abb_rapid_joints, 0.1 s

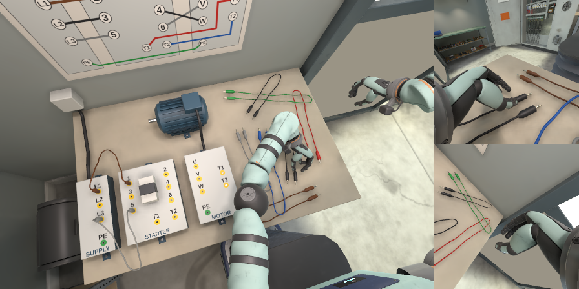R joints 107 86 -90 107 -118 70 -149, 555 -300 226, 0 0 -100, 100 0 0, 19, tips 13 24 104, 18 55 105, 3 55 105. L joints 82 -2 -57 34 148 -113 -11, 409 -127 36, -56 19 -80, 32 95 0, 10, tips 13 -23 104, 13 -55 105, 5 -37 63. Torso joints 231. Base. Camera 336 256 781, 30 -14 -94, -27 -96 6
T_ROB_R: MoveAbsJ [107.0,85.6,-90.0,106.5,-118.2,69.9,-149.4], vmax, fine, tool0;
T_ROB_R: g_MoveTo 19.0;
T_ROB_R: Set_thumb [12.9,23.5,104.3];
T_ROB_R: Set_index [17.7,54.9,105.3];
T_ROB_R: Set_middle [3.5,55.4,105.4];
T_ROB_L: MoveAbsJ [82.4,-1.7,-57.4,34.3,148.4,-113.2,-11.5], vmax, fine, tool0;
T_ROB_L: g_MoveTo 9.8;
T_ROB_L: Set_thumb [12.5,-23.2,104.3];
T_ROB_L: Set_index [13.1,-54.5,105.2];
T_ROB_L: Set_middle [5.3,-36.7,62.7];
Set_torso [230.8];
Set_base [0.0,0.0,0.0];

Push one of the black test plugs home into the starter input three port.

T_ROB_R: g_MoveTo 19.7;
T_ROB_R: Set_thumb [12.7,22.8,104.7];
T_ROB_R: Set_index [17.7,55.2,105.7];
T_ROB_R: Set_middle [3.5,55.6,105.4];
T_ROB_L: MoveAbsJ [81.9,-1.6,-57.5,34.8,148.0,-112.8,-11.6], vmax, fine, tool0;
T_ROB_L: g_MoveTo 9.9;
T_ROB_L: Set_index [12.7,-54.8,105.0];
T_ROB_L: Set_middle [5.2,-36.9,62.6];
